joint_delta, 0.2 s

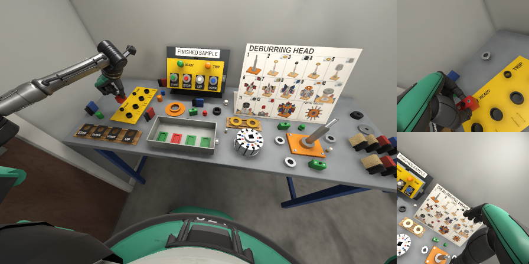R joints 111 54 -49 103 83 -115 43, 424 -246 495, 0 0 -100, 100 0 0, 96, tips 15 -12 123, 21 106 124, 4 106 125, -13 107 122, -28 104 102. L joints 71 60 -68 89 41 -99 102, 539 442 106, 1 1 -100, -20 -98 -1, 6, tips 15 -31 124, 15 -62 125, 6 -44 64, -10 -40 58, -21 -41 52. Torso joints 284. Base. Head 9 49. Camera 112 12 489, 58 10 -81, 15 -99 -1

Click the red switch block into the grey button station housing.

R499501500501500501500500 L495483491597522411608494t502490497i502510497m500499498r499499499l500499499 B500500500 E500500
